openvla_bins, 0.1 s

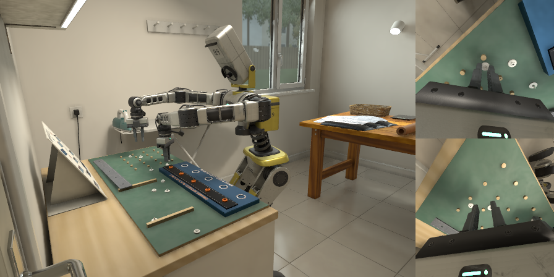R -384 5 1429, 4 97 24, 100 -6 6, 27. L -211 104 1321, 4 97 25, -27 25 -93, 14. Base. Camera 1245, -4 -97 -25

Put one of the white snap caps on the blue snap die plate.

128 128 128 128 128 128 62 128 128 128 128 128 128 33 128 128 128
